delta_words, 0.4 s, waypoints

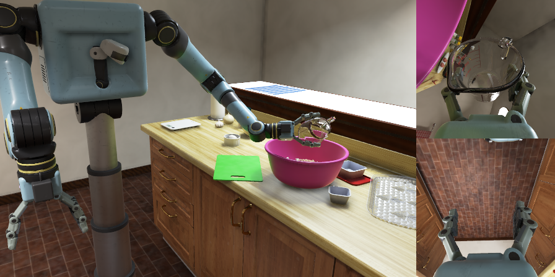R -318 392 575, 0 100 0, 85 0 53, 104. L 412 345 1183, 97 -9 -24, 4 -86 50, 91. Camera 1492, 0 30 95, 100 0 0

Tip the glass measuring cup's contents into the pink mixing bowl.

R right 0 L right 2 up 1 near 25 tipaway 16 tipleft 1 close 9
